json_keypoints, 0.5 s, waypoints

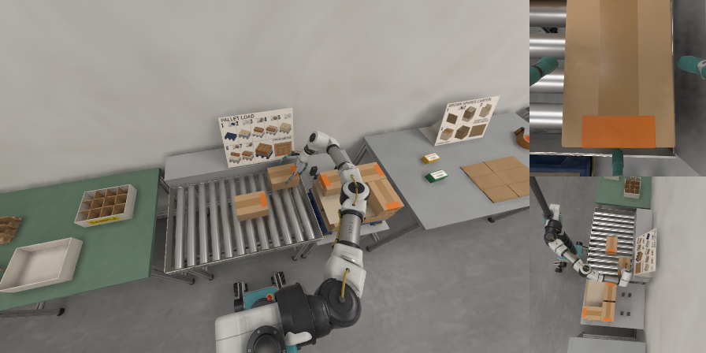R 695 -303 81, -1 44 -90, 88 -43 -22, 152, tips 0 -82 199, 72 41 200, -72 42 200. Base. Head -12 57. Camera 81 -24 1066, 53 -11 -84, -21 -98 0
{"arm": {"points": [697.1, -355.6, 189.0, 619.8, -266.4, 100.3, 771.0, -339.8, 62.1], "thumb": [0.0, -81.9, 199.5], "index": [71.6, 41.4, 199.8], "middle": [-71.8, 41.6, 199.9]}, "base": [0.0, 0.0, 0.000], "head": [-0.209, 0.993]}

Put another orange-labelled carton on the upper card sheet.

{"arm": {"points": [696.9, -355.6, 174.7, 628.4, -270.5, 83.6, 762.4, -335.8, 50.0], "thumb": [0.0, -75.1, 199.8], "index": [65.0, 37.4, 200.0], "middle": [-65.9, 38.6, 200.1]}, "base": [0.0, 0.1, 0.000]}
